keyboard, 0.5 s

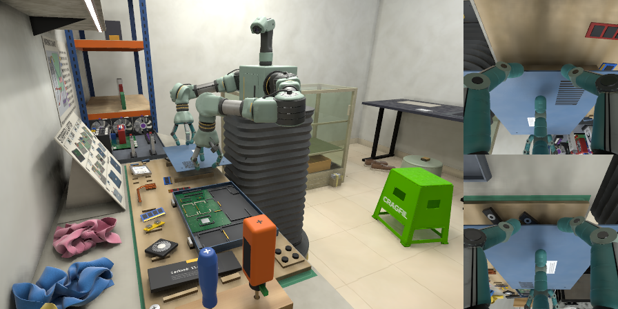R -222 382 1254, 8 97 -24, 99 -12 -12, 53, tips 0 -39 147, 32 14 146, -25 15 145. L -105 380 977, -10 97 22, -60 11 -79, 55, tips 0 39 147, 33 -15 146, -27 -16 145. Base. Camera 467, 0 33 94, 100 0 0

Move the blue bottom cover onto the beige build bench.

R> d5 f1 w86 z3 thumb 0 -3 1 index 3 2 1 middle -3 1 1 L> d6 w86 thumb 0 2 1 index 2 -1 1 middle -2 -1 1
